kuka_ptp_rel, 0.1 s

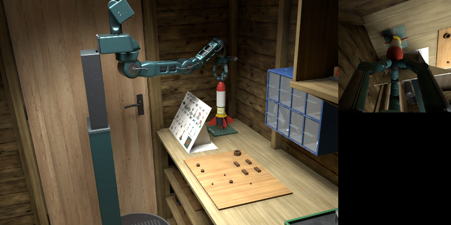R joints -13 77 45 21 -86 154, 695 186 1171, -1 3 -100, -71 -70 -1, 16, tips 0 -17 152, 14 8 152, -14 8 152. Torso joints 700. Base. Camera -151 -1631 1627, 24 91 -32, 96 -27 -5

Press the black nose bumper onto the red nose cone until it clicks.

PTP_REL {A1 0.11, A2 -0.37, A3 0.21, A4 0.09, A5 0.10, A6 -0.12}
GRIP(1.5)
